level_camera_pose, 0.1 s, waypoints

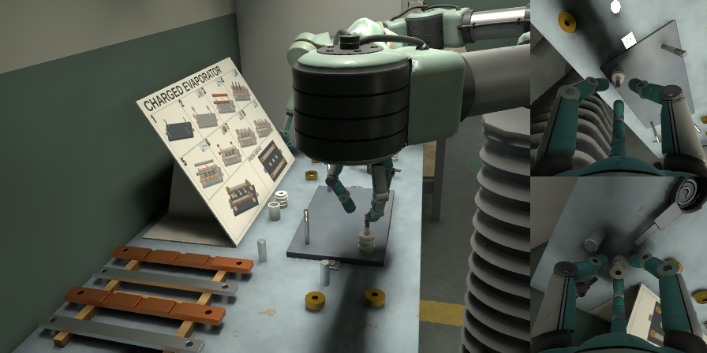R 64 414 1169, -9 99 5, -7 5 -100, 35, tips 0 -26 147, 22 13 146, -22 13 146. L 134 346 663, 0 100 0, -94 0 33, 34, tips 0 25 147, 21 -12 146, -22 -12 146. Base. Camera 1289, -3 39 92, 100 8 0
R516603542491599505493505400035t500500500i500500500m500500500 L534586416500600500406500533034t500500500i500500500m500500500 B500500500

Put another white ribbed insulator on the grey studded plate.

R516604542492599506492505400035 L534584416500600500406500534033m499501500
